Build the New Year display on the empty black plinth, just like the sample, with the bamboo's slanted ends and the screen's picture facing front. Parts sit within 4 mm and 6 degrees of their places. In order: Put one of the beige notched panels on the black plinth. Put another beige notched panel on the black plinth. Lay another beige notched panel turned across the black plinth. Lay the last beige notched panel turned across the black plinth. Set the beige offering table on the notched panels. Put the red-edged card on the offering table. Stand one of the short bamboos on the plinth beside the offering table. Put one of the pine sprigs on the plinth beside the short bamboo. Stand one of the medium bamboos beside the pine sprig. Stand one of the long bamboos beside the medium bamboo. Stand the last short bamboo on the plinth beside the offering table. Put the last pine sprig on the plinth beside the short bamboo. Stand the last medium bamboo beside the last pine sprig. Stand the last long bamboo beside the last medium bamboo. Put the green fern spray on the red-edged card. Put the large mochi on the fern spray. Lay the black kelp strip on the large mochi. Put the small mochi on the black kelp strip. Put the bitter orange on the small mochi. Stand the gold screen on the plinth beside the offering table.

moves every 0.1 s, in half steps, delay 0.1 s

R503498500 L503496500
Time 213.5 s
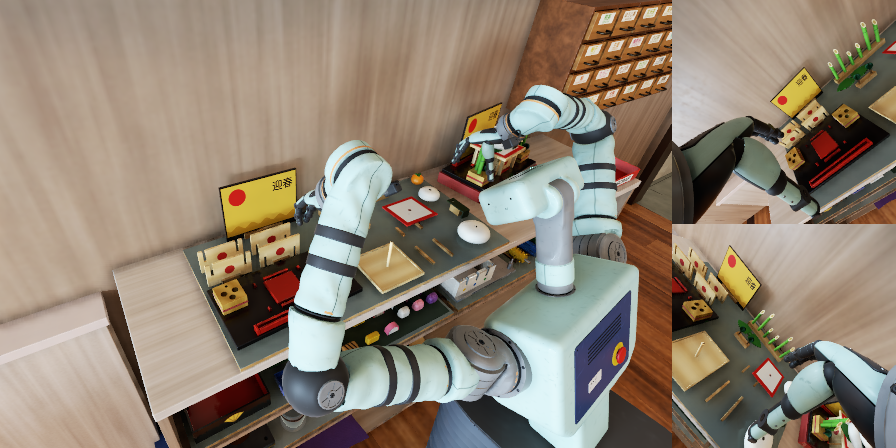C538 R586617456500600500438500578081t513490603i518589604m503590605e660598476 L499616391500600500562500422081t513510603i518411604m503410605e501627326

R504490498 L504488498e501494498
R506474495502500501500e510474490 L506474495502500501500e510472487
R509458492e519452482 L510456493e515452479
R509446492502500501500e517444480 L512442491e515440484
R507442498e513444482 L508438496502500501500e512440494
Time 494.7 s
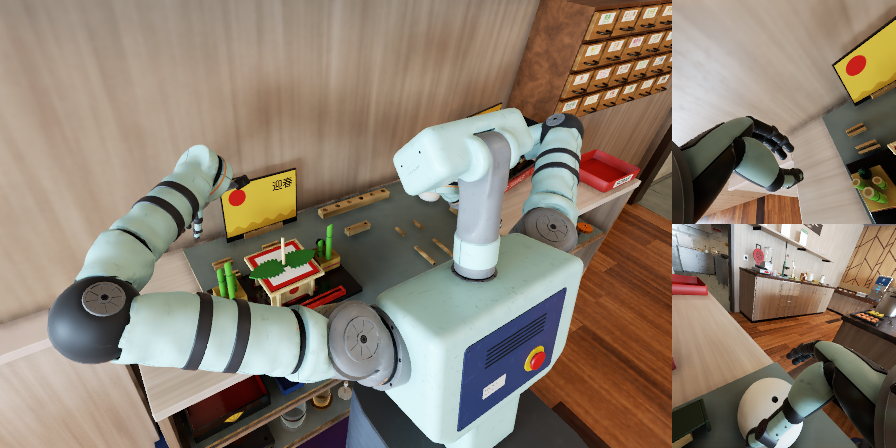C538 R614677487529585544587496450081t513484600i518595601m503596601e635597465 L435632408500600500579500439022t513478605i520443605m505443605e442590319

R501548498
R501546498
R501532498
R499516497
R502506497
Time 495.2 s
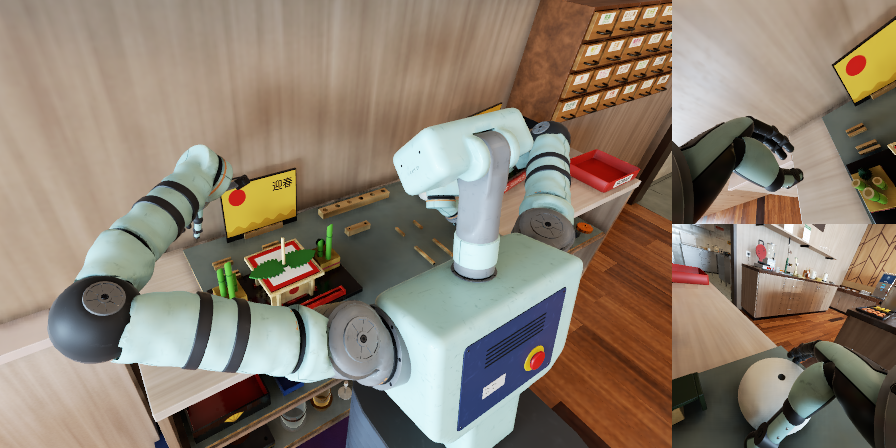C538 R614688487528585545587497452081t513481599i518597600m503597601e632603468 L434632409500600500579500439022t513478605i520443605m505443605e442590319

hold
R501496498
Rt500505503i500494504m500495503
hold
Ri500493504m500494503
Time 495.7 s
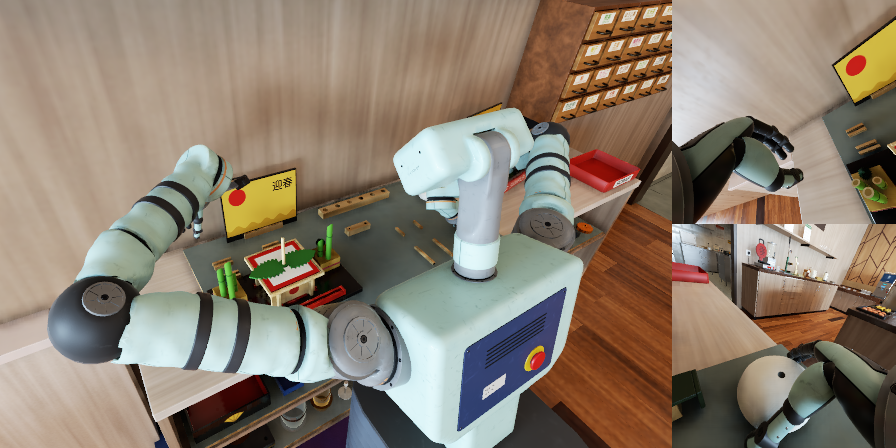C538 R614689487528585545588497452081t513483600i518595601m503596602e632604468 L435632408500600500579500439022t513478605i520443605m505443605e442590319

Rt500504502i500493503m500494502
Rt500505502i500498500m500495501
Rt500503501m500495501
Rt500500499m500501500
Rt500516504i499488504m500497501
Rt501533504i499478505m500491501
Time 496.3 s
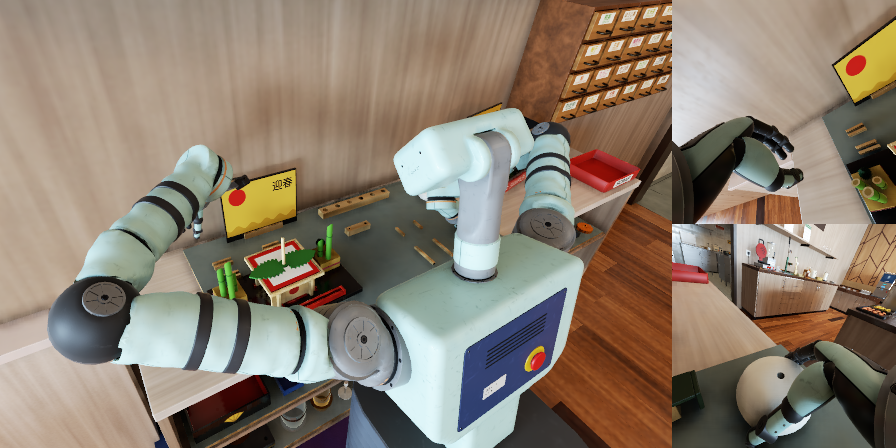C538 R614688487528585545587497452081t513486602i518591603m503589605e632604468 L435632408500600500579500439022t513478605i520443605m505443605e442590319

Rt501537504i499476505m500488501
R500496500t502538503i499476504m500488501
R502488501t501539503i498476504
R502486501t501540502i498475503m501488500
R501490498t502541502m502488501
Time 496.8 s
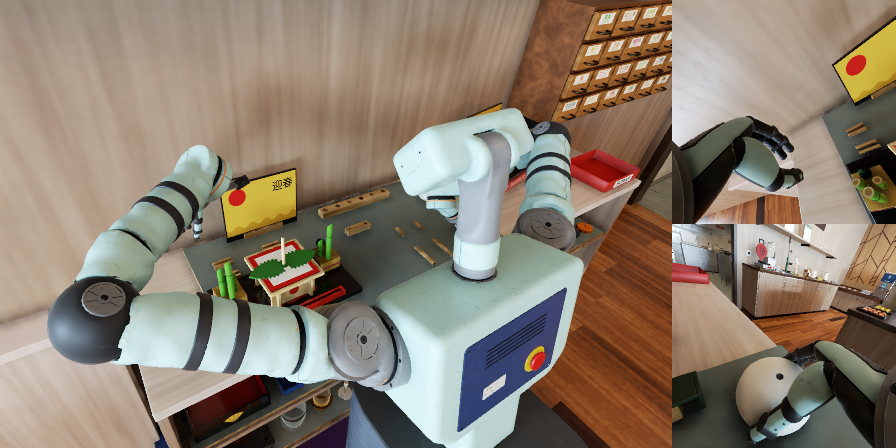C538 R614687487527585545588497452081t512489603i519587605m502587605e632603468 L434632408500600500579500439022t513478605i520443605m505443605e442590319

R502492497
Rt503543501i498474503m502487501
hold
Rt503544501i498472503m501485501
hold
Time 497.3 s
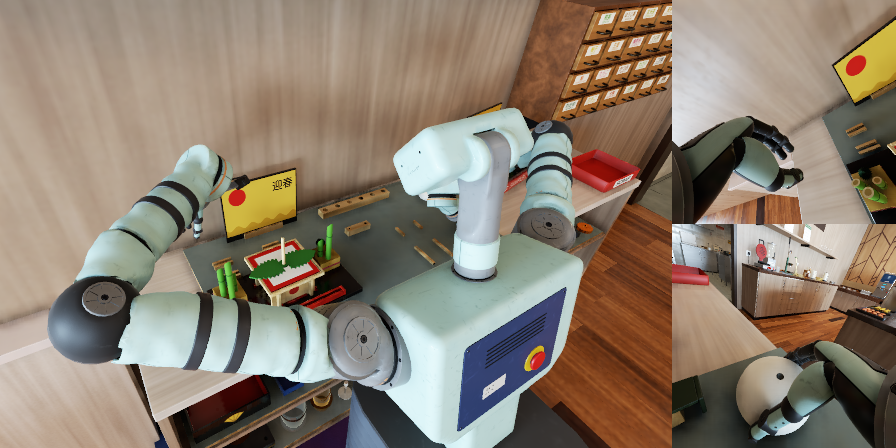C538 R614686487528585545588497452081t512490603i519588605m503588605e633602468 L435632408500600500579500439022t513478605i520443605m505443605e442590319

R499482497500498500500
R498460496500496500500
R481438493500490500500
R453420489500482500500
R423418485500474500500
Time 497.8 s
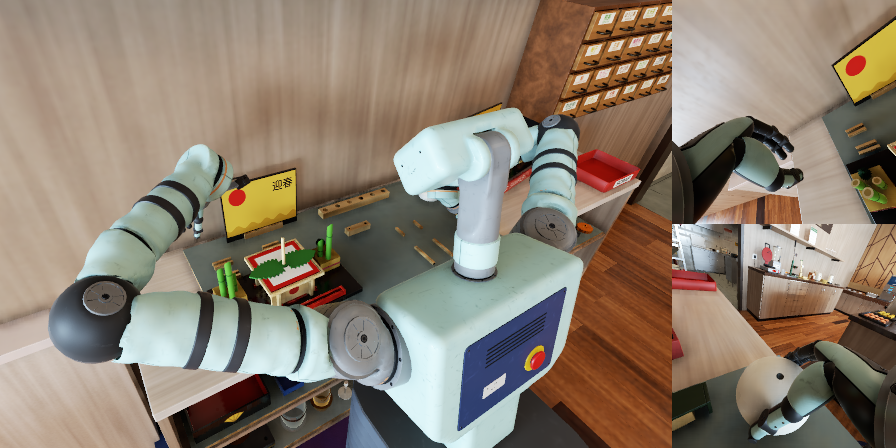C538 R611677486524585546590497457081t513490603i519587605m503588606e634598466 L435632409500600500579500439022t513478605i520443605m505443605e442590319

R400428481500466500500
R388440478501458498500
R381452477500454500500
R379460473500448500500
R380464472500442500500
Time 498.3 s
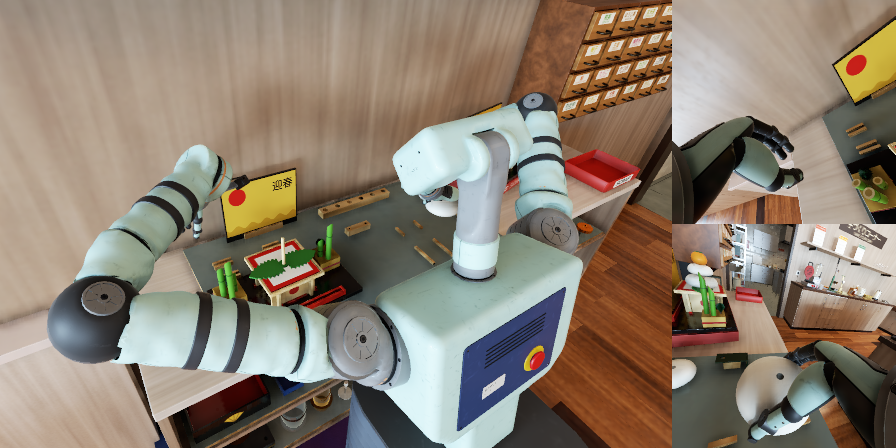C538 R580660482506585552600497494081t513490603i519587605m503588606e616586465 L434632409500600500579500439022t513478605i520443605m505443605e442590319

R380466467499438502500
R381468465499434502500
R382468464499430502500
R383466459499426502500
R386466454499422502500
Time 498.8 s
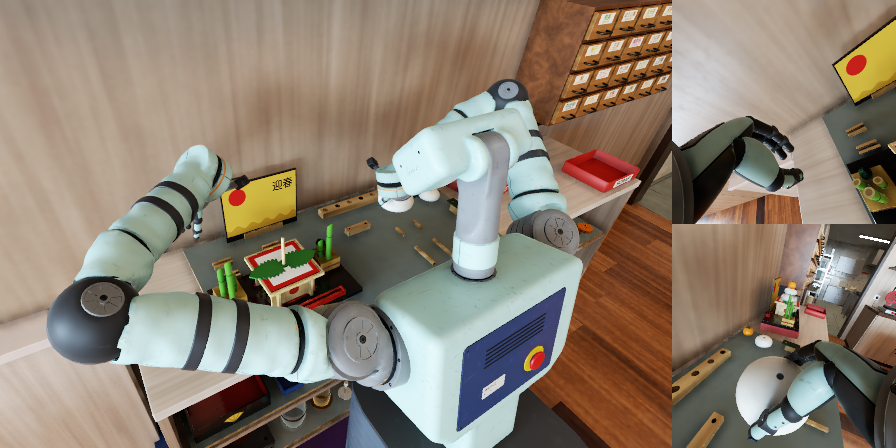C538 R546651473475585545585496553081t513490603i519587605m502588606e596578460 L434632408500600500579500439022t513478605i520443605m505443605e442590319

R389466449498420503500
R393464445498420503500
R396462439499420502500i497472503m503485500
R398462433499420502500
R401462428498422503500
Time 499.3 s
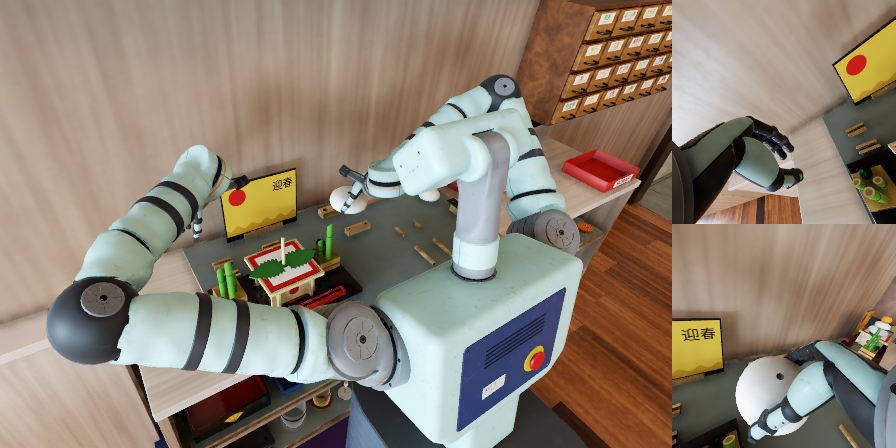C538 R514643457451586515525497597081t513490603i518587605m503588606e589575456 L434632408500600500579500439022t513478605i520443605m505443605e442590319

R404460423498426503500
R407460418499432502500
R414466417499442502500
R424478421498454503500
R440496432498466503500
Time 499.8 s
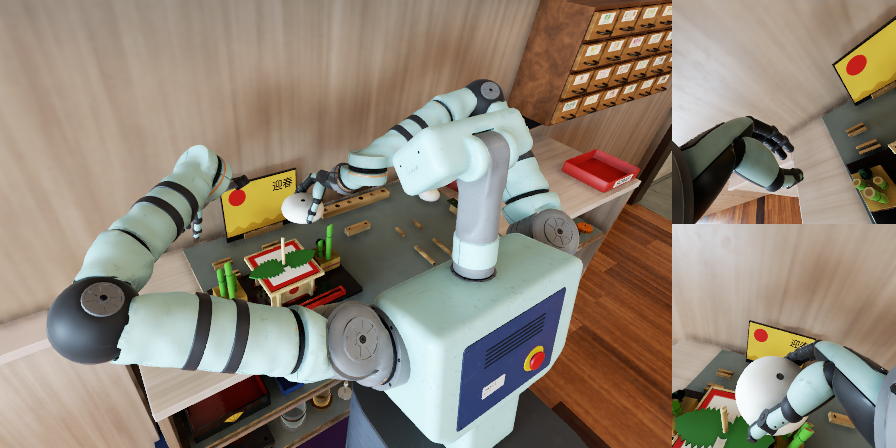C538 R487634434452586484465498593081t513490603i518587605m503588605e581577455 L434632408500600500579500439022t513478605i520443605m505443605e442590319

R458518452498478503500
R475532471498486503500
R491536488
R499526497499496502500
R503510499
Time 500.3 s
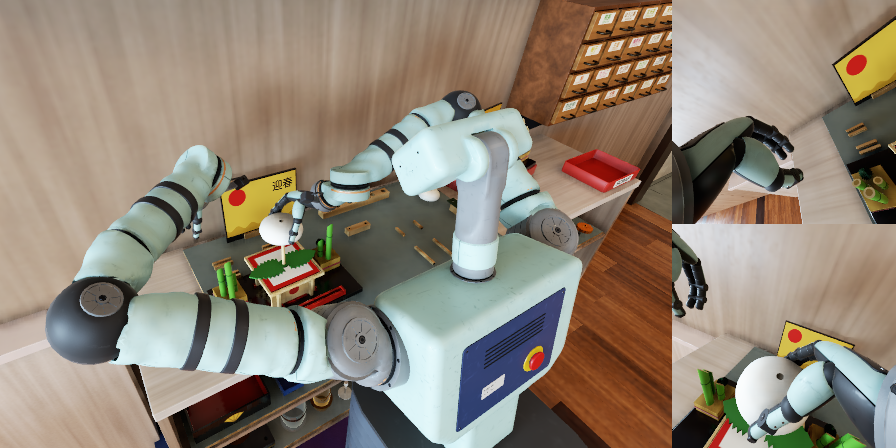C538 R478641424455586476450498587081t513490603i518587605m503588605e570583453 L434632408500600500579500439022t513478605i520443605m505443605e442590319

R503500499
R503498499
hold
hold
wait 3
R504496500
